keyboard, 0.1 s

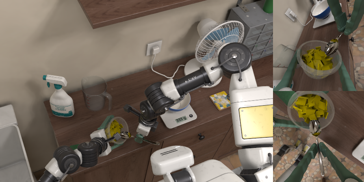R 97 1226 675, -12 99 4, 34 1 94, 6. L -10 1245 716, 37 56 74, 38 64 -67, 107. Camera 1349, 5 80 60, 100 -7 0

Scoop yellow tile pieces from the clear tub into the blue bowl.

R> d2 f3 j2 x6 L> d1 r1 j2 x4
